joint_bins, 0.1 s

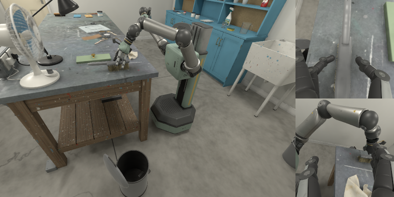R joints 155 64 -99 117 -22 44 -160, 372 -58 1128, 20 93 -31, 92 -7 38, 126, tips 0 -75 145, 23 74 147, 0 74 147, -23 74 147. L joints 146 15 -120 77 -70 25 -120, 674 119 964, 59 0 -81, 0 -100 -1, 50, tips 0 36 145, 23 -101 131, 0 -32 146, -23 -98 133. Torso joints 352. Camera 831 1059 1402, -31 -71 -64, -93 37 4

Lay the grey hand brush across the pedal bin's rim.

128 128 128 128 128 128 128 255 128 128 128 128 128 128 128 128 128 128 128 128 128 128 128 128 128 128 128 84 128 127 128 128 128 128 128 130 128 128 128 128 128
